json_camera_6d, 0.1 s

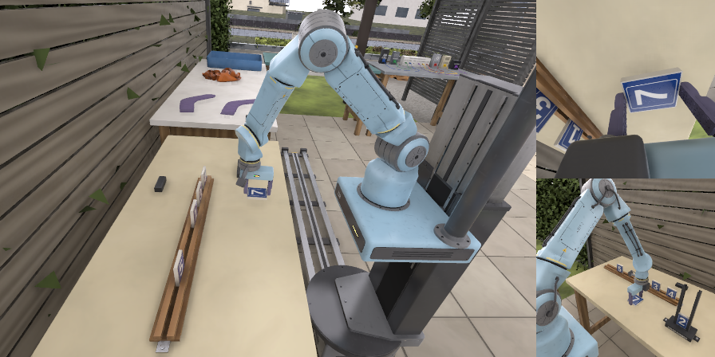R -68 38 916, -10 85 52, 99 7 8, 65. Camera 596, 8 -84 -54
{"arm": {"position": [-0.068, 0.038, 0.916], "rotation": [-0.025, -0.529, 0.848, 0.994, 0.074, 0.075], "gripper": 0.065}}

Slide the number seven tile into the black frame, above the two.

{"arm": {"position": [-0.063, -0.001, 0.907], "rotation": [-0.020, -0.433, 0.901, 0.987, 0.135, 0.087], "gripper": 0.056}}
